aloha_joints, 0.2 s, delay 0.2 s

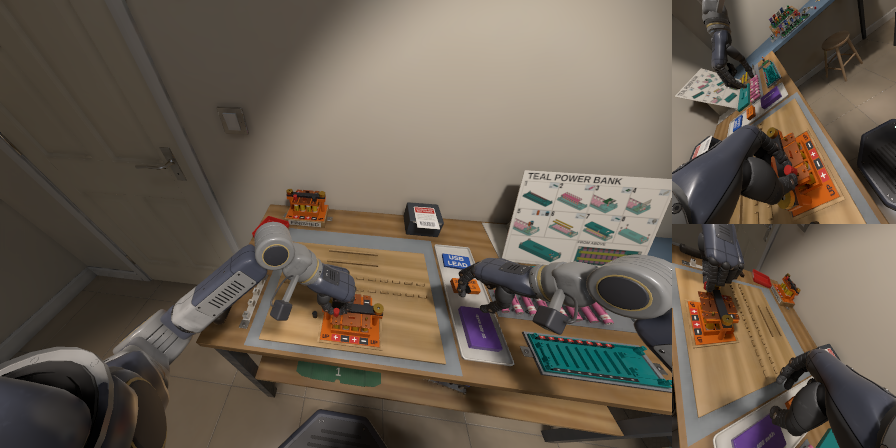R joints 89 73 -81 120 86 -69 -11, 392 -262 1006, 0 0 -100, 79 62 0, 31, tips 14 24 124, 24 70 126, 7 69 125, -10 40 66, -21 39 59. L joints 44 46 -73 115 70 -86 -27, 354 38 954, 0 0 -100, -9 100 0, 2, tips 18 -34 124, 18 -56 126, 6 -45 62, -10 -43 56, -22 -42 51. Torso joints 598. Base. Camera 114 9 1464, 72 9 -69, 13 -99 0
[0.761, 0.803, -1.273, 2.007, 1.216, -1.507, -0.466, 0.02, 0.018, -0.034, 0.124, 0.018, -0.056, 0.126, 0.006, -0.045, 0.062, -0.010, -0.043, 0.056, -0.022, -0.042, 0.051, 1.555, 1.273, -1.416, 2.094, 1.498, -1.208, -0.184, 0.32, 0.014, 0.024, 0.124, 0.024, 0.070, 0.126, 0.007, 0.069, 0.125, -0.010, 0.040, 0.066, -0.021, 0.039, 0.059, 0.598, 0.000, 0.000, 0.000]

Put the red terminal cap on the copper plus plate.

[0.778, 0.779, -1.297, 1.995, 1.195, -1.494, -0.493, 0.00, 0.020, -0.051, 0.118, 0.020, -0.039, 0.119, 0.006, -0.045, 0.063, -0.010, -0.043, 0.056, -0.021, -0.041, 0.052, 1.555, 1.274, -1.416, 2.094, 1.498, -1.209, -0.183, 0.32, 0.014, 0.024, 0.124, 0.024, 0.070, 0.125, 0.006, 0.069, 0.125, -0.010, 0.040, 0.066, -0.021, 0.039, 0.058, 0.598, 0.000, 0.000, 0.000]
